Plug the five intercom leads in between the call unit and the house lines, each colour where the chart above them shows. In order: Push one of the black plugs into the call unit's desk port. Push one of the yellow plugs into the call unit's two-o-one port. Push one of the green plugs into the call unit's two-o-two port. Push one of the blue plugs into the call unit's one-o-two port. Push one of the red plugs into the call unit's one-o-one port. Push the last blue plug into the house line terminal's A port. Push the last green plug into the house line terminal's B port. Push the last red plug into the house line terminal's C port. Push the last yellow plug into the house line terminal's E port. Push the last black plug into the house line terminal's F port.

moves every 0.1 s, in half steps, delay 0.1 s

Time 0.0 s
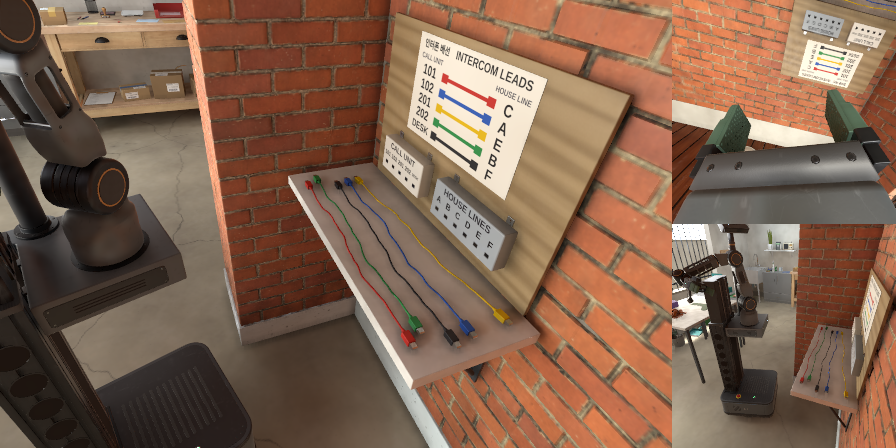C536 R406562341593527523467539586094e376527410

hold
B504500496
B514500486
B528499472
B541498458
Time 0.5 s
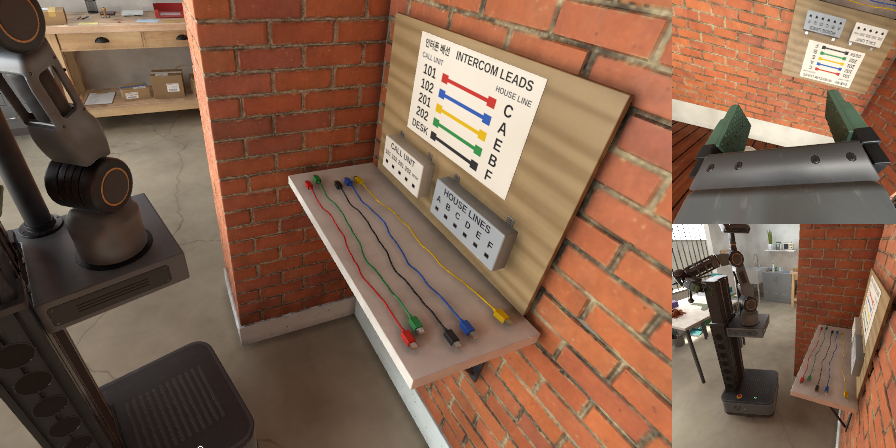C536 R407562343594527520470539587094e381527413

B551498448
R500500500 B558497442
B562496438
B562496438
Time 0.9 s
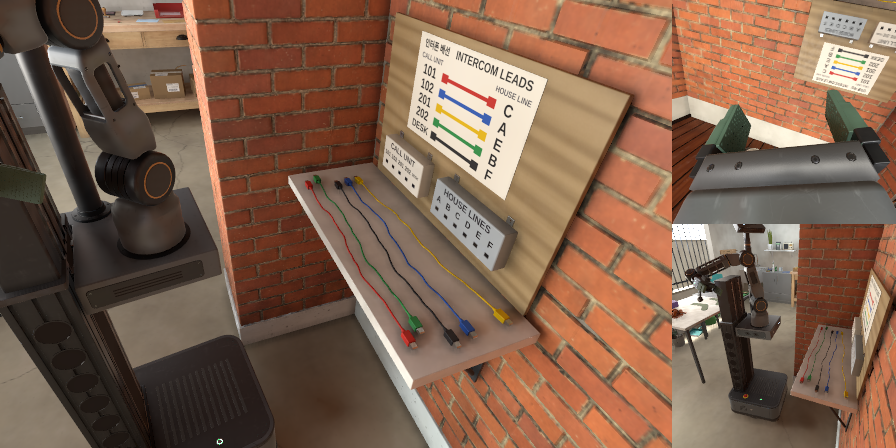C536 R415562351596527503486539591094e400527424

B558497444
B552497451
B543498458
B530499471
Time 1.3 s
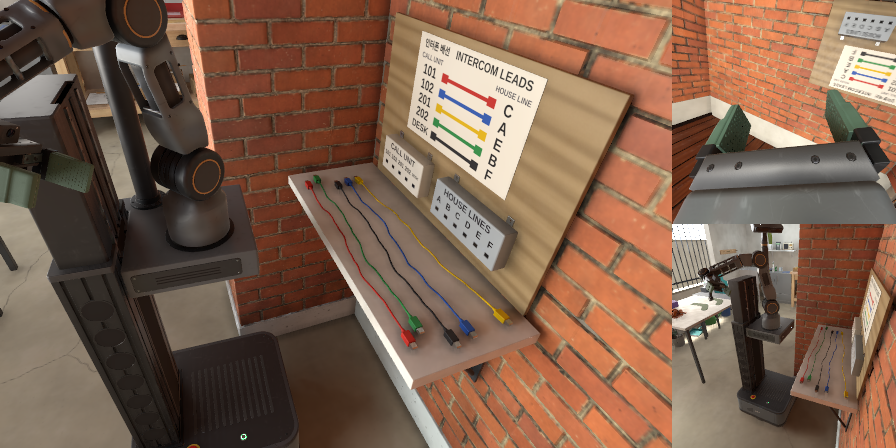C536 R423562357595528488500539592094e420527431

R498500499 B516499485
hold
hold
hold
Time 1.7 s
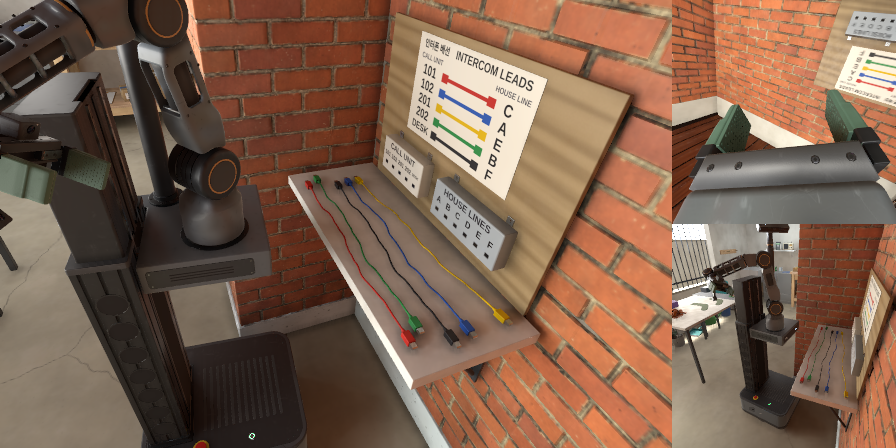C536 R425562357595527486502539592094e424527432

R502500499
hold
hold
B500500500
R500506500e500506500
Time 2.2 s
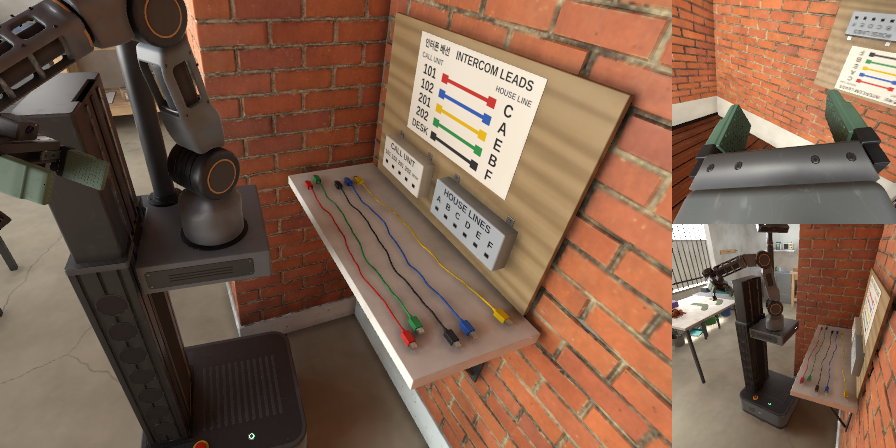C536 R425562357595527486502539592094e424527432

R500518500e500520500
R500532500e500534500
R500544500e500542500
R500552500e499544498
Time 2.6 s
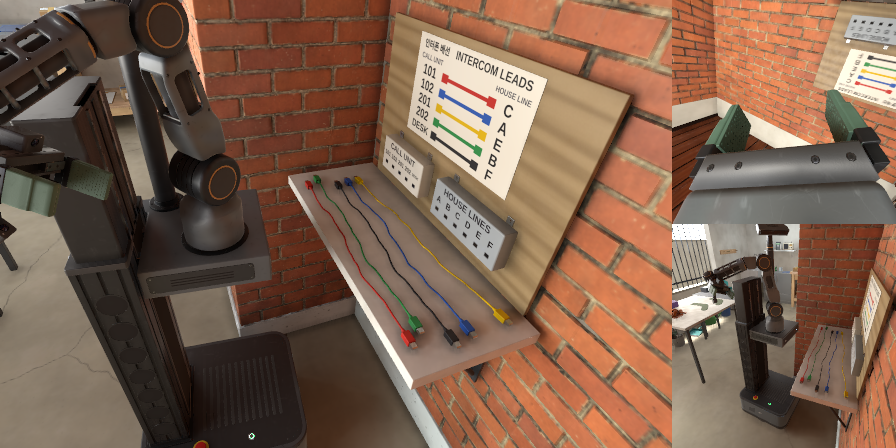C536 R425568357595527486502539592094e424533432

R500552500e499544498
R500548500e499542498
R500542500e500542500
R500542500e500542500
